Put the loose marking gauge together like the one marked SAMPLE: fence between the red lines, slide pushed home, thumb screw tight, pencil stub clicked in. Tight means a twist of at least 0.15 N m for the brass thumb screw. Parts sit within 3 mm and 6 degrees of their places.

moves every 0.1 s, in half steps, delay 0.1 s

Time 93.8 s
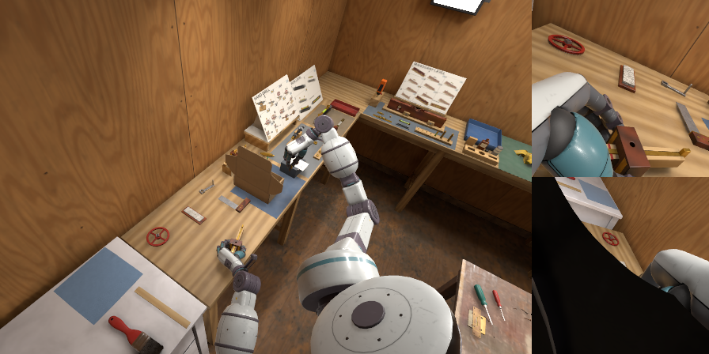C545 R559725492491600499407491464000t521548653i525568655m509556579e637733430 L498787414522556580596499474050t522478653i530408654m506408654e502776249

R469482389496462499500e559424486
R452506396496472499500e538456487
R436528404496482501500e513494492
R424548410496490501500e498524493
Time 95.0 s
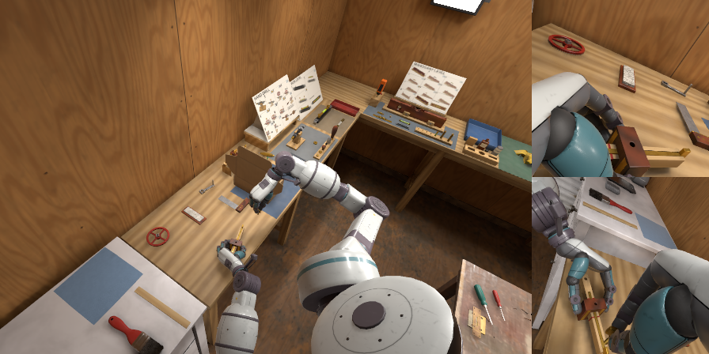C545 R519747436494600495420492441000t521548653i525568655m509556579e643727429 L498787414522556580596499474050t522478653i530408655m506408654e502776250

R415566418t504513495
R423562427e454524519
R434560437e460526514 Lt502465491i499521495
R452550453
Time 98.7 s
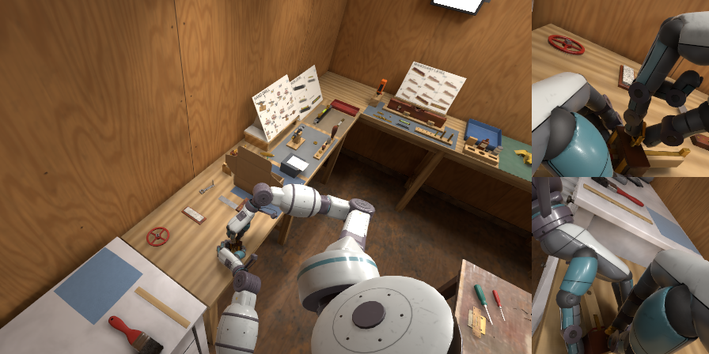C545 R499774415490599494420488441000t522547653i525568655m509556579e633735432 L498787414522556580596500474050t522478653i530408654m506408654e502776250

R503498499502500494500
R503498499502500494500t500499500i500500499
R503496499504500495500i500501500
R508498502t500495500i499505500m500500501
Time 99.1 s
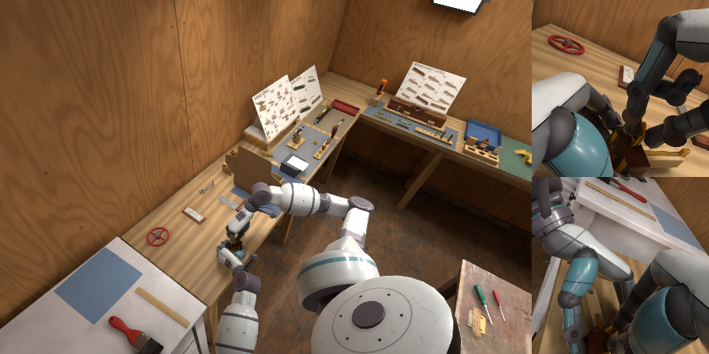C545 R499773415494600495420492441000t521546653i524570655m509556579e632733434 L498787414522556580596500474050t522478653i530408654m506408654e502776250

R511500510t500491500i498510499m500498505
R507502519t500489501i498514499m500496507
R498500527i499512498m500499505
R497500528t500496500i499508499m500500503
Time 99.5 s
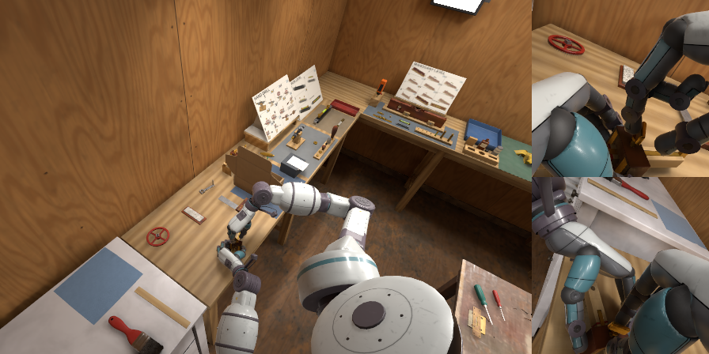C545 R501773416495600496420494441010t521537653i523581654m509554583e632732434 L498787414522556580596500474050t522478653i530408654m506408654e502776250

R504500527i500500501m500500503
R516502522i500496502m500500507
R526500517500500500500i501492501
R534502507i501492499m500500503
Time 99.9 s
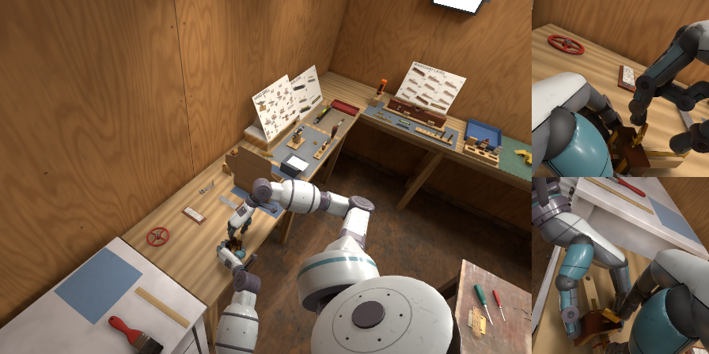C545 R502773422495600496420494441017t521534653i522588656m509553590e634733432 L498787414522556580596500474050t522478653i530408654m506408654e502776250

R533502494i501492499m500501502
R525500483i501493499
R515500473
R500500468e504492501
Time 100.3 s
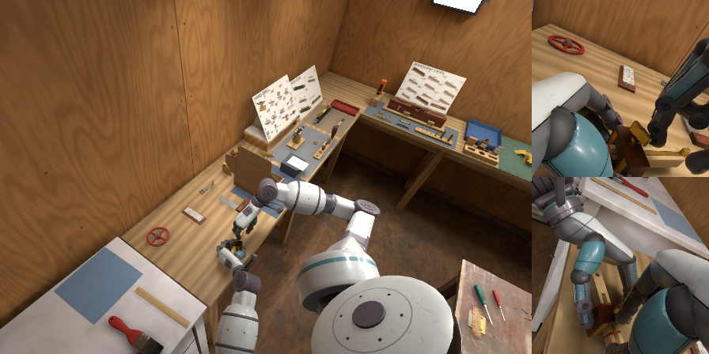C545 R507773421495600496419494441013t521534653i523580655m509554593e638734429 L498787414522556580596500474050t522478653i530408654m506408654e502776249

R489502469i500501500
R478502476i499503500
R473502485i499504500
R472502497i499506501
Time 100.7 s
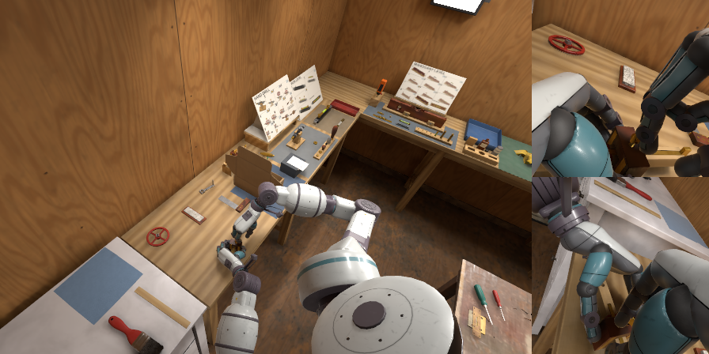C545 R506773416495600496419494441012t521534653i524576654m509555593e637733430 L498787414522556580596500474050t522478653i530408654m506408654e502776249

R472500508i499508501
R475500519i499508502
R481500527i498508501
R494500532i498505501
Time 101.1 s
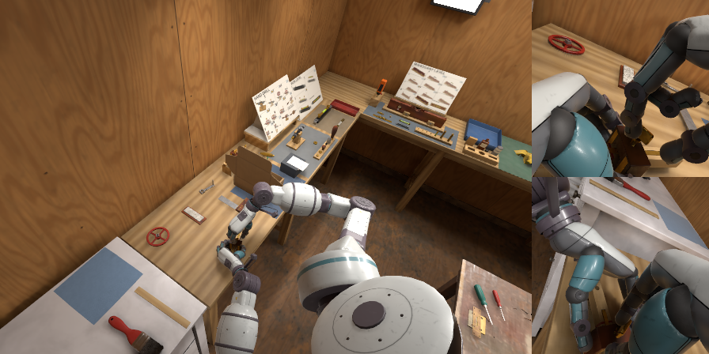C545 R500773417496600496420494441015t521534653i523583655m509555593e632733434 L498787414522556580596499474050t522478653i530408654m506408654e502776250

R505500529
R517500525i500499500
R528500517i500497500
R534502507i500495499
